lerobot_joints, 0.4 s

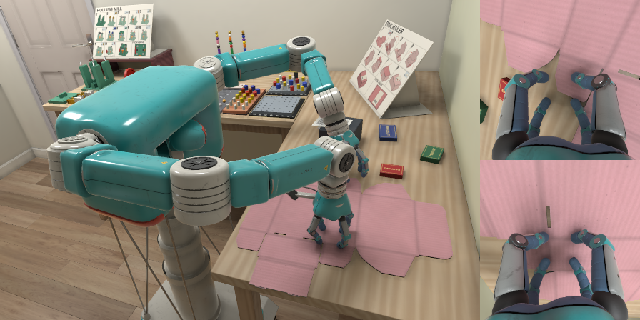R joints 94 27 -87 71 98 -78 12, 522 -53 15, 1 0 -100, 64 77 1, 50, tips 0 -32 123, 31 0 123, 0 31 123, -33 0 123. L joints 82 60 -82 108 72 -60 137, 528 193 26, 39 -16 -91, -40 -92 -1, 49, tips 0 31 123, 31 0 123, 0 -31 123, -34 0 124. Torso joints 381. Base. Camera 647 -653 609, -42 74 -52, 90 43 -11
{"right_j1.pos": 94.1, "right_j2.pos": 26.6, "right_j3.pos": -87.0, "right_j4.pos": 71.3, "right_j5.pos": 97.9, "right_j6.pos": -78.1, "right_j7.pos": 12.1, "right_grip.pos": 39, "right_thumb_x.pos": 0.0, "right_thumb_y.pos": -31.8, "right_thumb_z.pos": 123.2, "right_index_x.pos": 30.6, "right_index_y.pos": 0.0, "right_index_z.pos": 122.9, "right_middle_x.pos": 0.0, "right_middle_y.pos": 31.4, "right_middle_z.pos": 123.1, "right_ring_x.pos": -32.8, "right_ring_y.pos": 0.0, "right_ring_z.pos": 123.2, "left_j1.pos": 82.3, "left_j2.pos": 59.9, "left_j3.pos": -81.8, "left_j4.pos": 107.6, "left_j5.pos": 71.9, "left_j6.pos": -60.3, "left_j7.pos": 137.3, "left_grip.pos": 39, "left_thumb_x.pos": 0.0, "left_thumb_y.pos": 31.4, "left_thumb_z.pos": 123.5, "left_index_x.pos": 31.4, "left_index_y.pos": 0.0, "left_index_z.pos": 123.2, "left_middle_x.pos": 0.0, "left_middle_y.pos": -31.4, "left_middle_z.pos": 123.2, "left_ring_x.pos": -34.5, "left_ring_y.pos": 0.0, "left_ring_z.pos": 123.7, "t1.pos": 381.2, "forward.pos": 0.0, "left.pos": 0.0, "turn_left.pos": 0.0}

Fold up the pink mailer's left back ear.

{"right_j1.pos": 93.0, "right_j2.pos": 25.8, "right_j3.pos": -87.8, "right_j4.pos": 70.8, "right_j5.pos": 97.1, "right_j6.pos": -76.7, "right_j7.pos": 12.6, "right_grip.pos": 44, "right_thumb_x.pos": 0.0, "right_thumb_y.pos": -33.4, "right_thumb_z.pos": 124.1, "right_index_x.pos": 37.1, "right_index_y.pos": 0.0, "right_index_z.pos": 125.9, "right_middle_x.pos": 0.0, "right_middle_y.pos": 35.1, "right_middle_z.pos": 124.1, "right_ring_x.pos": -31.8, "right_ring_y.pos": 0.0, "right_ring_z.pos": 123.8, "left_j1.pos": 82.7, "left_j2.pos": 59.5, "left_j3.pos": -81.2, "left_j4.pos": 107.4, "left_j5.pos": 72.8, "left_j6.pos": -60.3, "left_j7.pos": 137.7, "left_grip.pos": 40, "left_thumb_x.pos": 0.0, "left_thumb_y.pos": 31.6, "left_thumb_z.pos": 123.5, "left_index_x.pos": 31.4, "left_index_y.pos": 0.0, "left_index_z.pos": 123.1, "left_middle_x.pos": 0.0, "left_middle_y.pos": -31.4, "left_middle_z.pos": 123.1, "left_ring_x.pos": -36.5, "left_ring_y.pos": 0.0, "left_ring_z.pos": 124.7, "t1.pos": 380.3, "forward.pos": -0.1, "left.pos": 0.0, "turn_left.pos": 0.0}
